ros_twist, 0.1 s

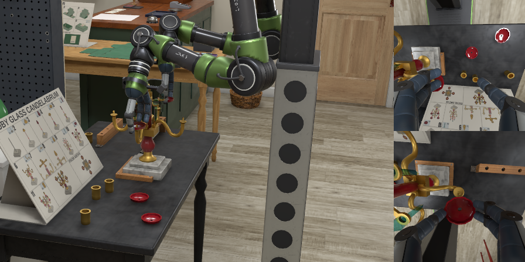R 314 -122 968, 0 3 -100, 15 -99 -3, 47, tips 0 -32 145, 12 32 147, -12 32 147. L 321 180 969, 2 -10 -99, 9 99 -10, 65, tips 0 41 145, 12 -40 146, -12 -41 147. Base. Camera -165 1730 1491, 19 -93 -32, -98 -21 3

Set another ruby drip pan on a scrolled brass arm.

right_twist: {linear: {x: 0.000, y: 0.000, z: 0.000}, angular: {x: 0.00, y: 0.00, z: 0.00}}
right_gripper: {position: 0.033}
right_thumb: {thumb_x: 0.000, thumb_y: 0.000, thumb_z: 0.000}
right_index: {index_x: 0.000, index_y: 0.000, index_z: 0.000}
right_middle: {middle_x: 0.000, middle_y: 0.000, middle_z: 0.000}
left_twist: {linear: {x: -0.068, y: 0.165, z: -0.145}, angular: {x: -0.01, y: 0.12, z: 1.23}}
left_gripper: {position: 0.065}
left_thumb: {thumb_x: 0.000, thumb_y: 0.000, thumb_z: 0.000}
left_index: {index_x: 0.000, index_y: 0.000, index_z: 0.000}
left_middle: {middle_x: 0.000, middle_y: 0.000, middle_z: 0.000}
cmd_vel: {linear: {x: 0.000, y: 0.000}, angular: {z: 0.00}}
